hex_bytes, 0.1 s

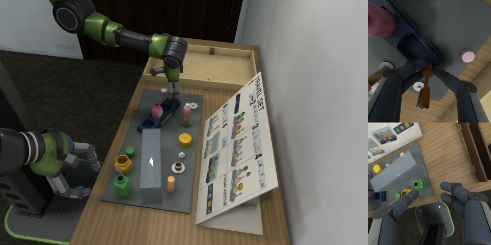R -196 508 303, 42 90 6, -33 22 -92, 40, tips 0 -29 146, 12 28 147, -12 28 146. L -18 648 785, 2 100 -7, -18 7 98, 12, tips 0 14 146, 12 -14 146, -12 -16 147. Base. Camera 713, 3 72 70, 100 -5 0

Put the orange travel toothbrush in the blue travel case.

800800800800800800B028008008008008008008008008008097D46E98237CC7E5A358008698008007A2800800798800800800800
